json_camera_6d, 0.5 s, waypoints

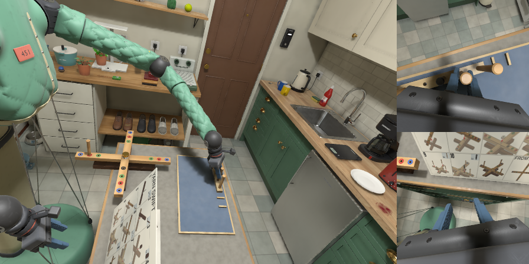R -421 325 685, 28 61 74, 47 59 -66, 50. L 112 223 1151, 20 88 42, -37 47 -80, 18. Camera 872, 21 -80 -57
{"right": {"position": [-0.421, 0.325, 0.685], "rotation": [0.839, -0.530, 0.119, 0.466, 0.588, -0.661], "gripper": 0.050}, "left": {"position": [0.112, 0.223, 1.151], "rotation": [0.907, -0.002, -0.422, -0.372, 0.469, -0.801], "gripper": 0.018}}

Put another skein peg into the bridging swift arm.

{"right": {"position": [-0.421, 0.324, 0.685], "rotation": [0.839, -0.530, 0.120, 0.466, 0.588, -0.661], "gripper": 0.050}, "left": {"position": [0.117, 0.205, 1.139], "rotation": [0.903, 0.002, -0.429, -0.379, 0.470, -0.797], "gripper": 0.000}}
